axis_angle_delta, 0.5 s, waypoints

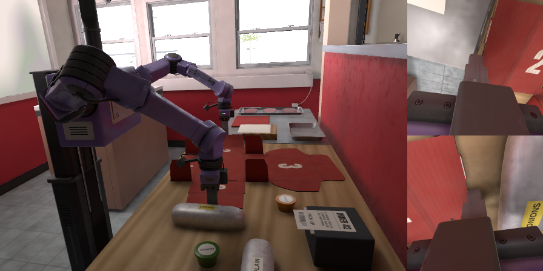R 490 -260 832, 0 0 -100, 3 -100 0, 0. L 472 366 872, 0 1 -100, 3 -100 -1, 0. Base. Camera 604 -975 1264, -17 94 -29, 99 16 -6

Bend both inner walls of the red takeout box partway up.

right position: 0.0 0.3 -0.1; rotation: 0.98 0.17 0.04 0.7
left position: 0.2 -7.3 5.7; rotation: -1.00 -0.03 -0.01 16.4; gripper: 0.0
base: 0.0 0.0 0.0
